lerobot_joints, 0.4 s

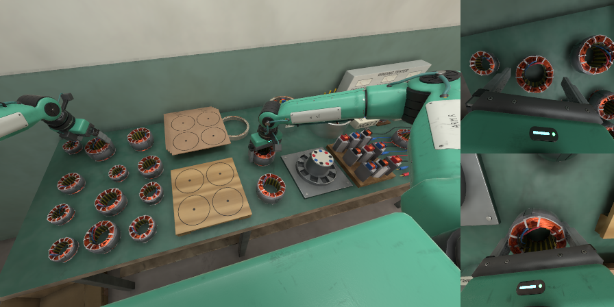R joints 91 49 -115 102 -95 66 -134, 565 -281 20, 0 0 -100, -12 99 0, 99. L joints 92 45 -108 70 97 -55 2, 768 362 91, 30 -13 -94, -38 -92 1, 110. Torso joints 628. Base. Head -16 50. Camera 131 -21 614, 62 -17 -77, -27 -96 0
{"right_j1.pos": 90.6, "right_j2.pos": 49.3, "right_j3.pos": -114.7, "right_j4.pos": 102.0, "right_j5.pos": -95.0, "right_j6.pos": 66.1, "right_j7.pos": -133.5, "right_grip.pos": 90, "left_j1.pos": 91.5, "left_j2.pos": 44.9, "left_j3.pos": -108.3, "left_j4.pos": 70.4, "left_j5.pos": 96.5, "left_j6.pos": -54.6, "left_j7.pos": 2.1, "left_grip.pos": 100, "t1.pos": 627.7, "forward.pos": 0.0, "left.pos": 0.0, "turn_left.pos": 0.0, "pan.pos": -15.5, "tilt.pos": 49.8}

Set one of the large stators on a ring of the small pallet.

{"right_j1.pos": 94.4, "right_j2.pos": 47.1, "right_j3.pos": -111.8, "right_j4.pos": 107.0, "right_j5.pos": -92.8, "right_j6.pos": 71.2, "right_j7.pos": -127.3, "right_grip.pos": 81, "left_j1.pos": 91.6, "left_j2.pos": 45.1, "left_j3.pos": -108.3, "left_j4.pos": 70.7, "left_j5.pos": 96.4, "left_j6.pos": -54.6, "left_j7.pos": 2.3, "left_grip.pos": 100, "t1.pos": 628.2, "forward.pos": -0.2, "left.pos": -0.1, "turn_left.pos": 0.0, "pan.pos": -15.5, "tilt.pos": 49.8}
